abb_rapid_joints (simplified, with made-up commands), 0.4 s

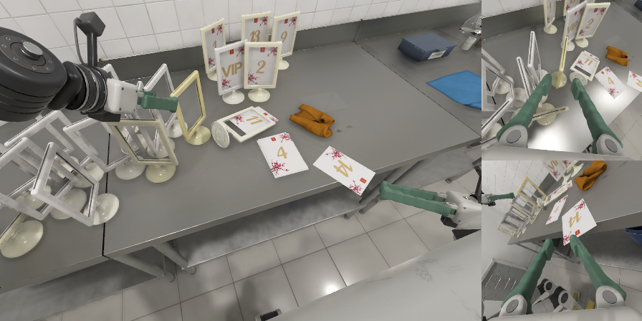R joints -42 44 46 120 -30 38 72, 323 -454 40, 70 66 -29, 42 -70 -58, 36. L joints 123 31 -77 119 -67 -27 -50, 620 30 216, 56 -48 -67, -65 -76 0, 44. Torso joints 396. Camera 205 -23 515, 56 -18 -81, -31 -95 0
T_ROB_R: MoveAbsJ [-41.6,44.2,46.0,120.0,-29.9,37.8,72.3], v10, fine, tool0;
T_ROB_R: g_MoveTo 36.0;
T_ROB_L: MoveAbsJ [122.6,31.4,-77.1,119.4,-66.6,-26.7,-49.6], v10, fine, tool0;
T_ROB_L: g_MoveTo 43.8;
Set_torso [395.8];

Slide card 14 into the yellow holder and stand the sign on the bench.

T_ROB_R: MoveAbsJ [-35.8,32.4,38.5,119.6,-25.7,38.7,84.3], v150, fine, tool0;
T_ROB_L: MoveAbsJ [122.5,31.4,-77.1,119.5,-66.5,-26.8,-49.6], v10, fine, tool0;
